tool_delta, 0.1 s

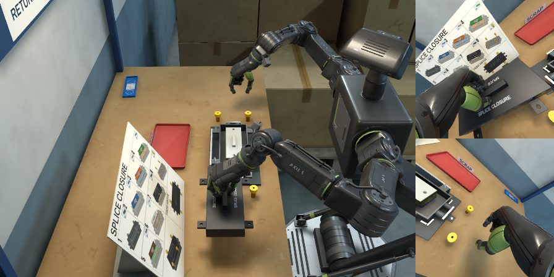R 107 887 1393, 0 100 0, -100 0 3, 23, tips 15 20 124, 15 73 126, 6 43 74, -10 40 66, -22 39 59. L 26 865 827, -1 100 0, 100 1 -3, 11, tips 15 -33 124, 23 -59 126, 6 -59 125, -10 -42 56, -22 -42 50. Base. Camera 996, -2 63 78, 100 2 0

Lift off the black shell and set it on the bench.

R500500500500500500501t500499500i500500500m500501499r500500499l500500500 L456496523500500500489t501482494i499509497m500508496r500500500l501501500 B500500500
